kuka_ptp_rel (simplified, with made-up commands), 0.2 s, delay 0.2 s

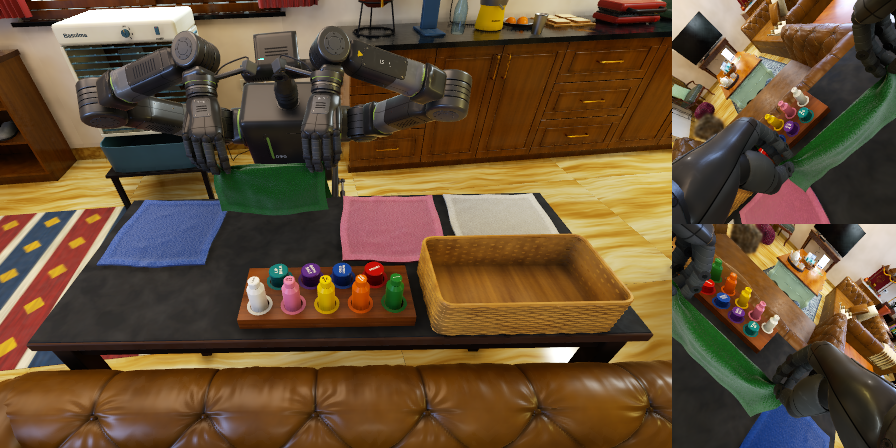R joints 151 38 -78 108 -86 95 -117, 519 -104 198, 0 0 -100, 99 17 0, 0, tips 18 45 122, 26 59 126, 4 59 126, -12 52 122, -28 54 109. L joints 151 37 -77 107 94 -96 63, 518 97 200, -1 0 -100, -98 17 1, 1, tips 17 -44 122, 22 -61 126, 4 -59 125, -13 -53 122, -28 -54 109. Torso joints 35. Base. Camera 1175 143 572, -77 -1 -64, 0 100 -2

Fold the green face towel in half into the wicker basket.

R: PTP_REL {A1 0.49, A2 -0.68, A3 0.29, A4 -1.82, A5 0.23, A6 0.60, A7 -1.03}
L: PTP_REL {A1 0.47, A2 -0.68, A3 0.33, A4 -1.81, A5 0.20, A6 -0.63, A7 -1.02}
L: GRIP(0.0)
